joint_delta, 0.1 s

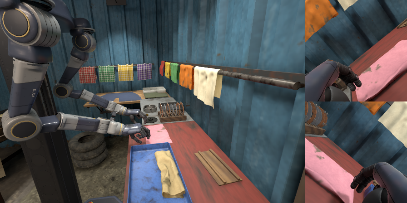R joints 7 -18 -47 74 -104 -34 105, 362 28 860, 49 7 -87, 86 14 50, 32, tips 15 23 124, 24 70 125, 6 70 126, -10 40 66, -21 39 59. L joints 0 -30 14 84 120 -25 -124, 358 236 859, 50 -7 -87, -86 12 -50, 35, tips 15 -21 124, 23 -71 125, 6 -71 125, -10 -40 66, -21 -39 60. Torso joints 767. Base. Camera 359 -689 1290, 8 95 -29, 99 -10 -5

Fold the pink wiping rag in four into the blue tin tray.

R552473507562599596331509t500496500i500505500m500505500r500500499l500500500 L437487551530451497577505t500501500i500497500m500498500r500500500l500500500 B500500500
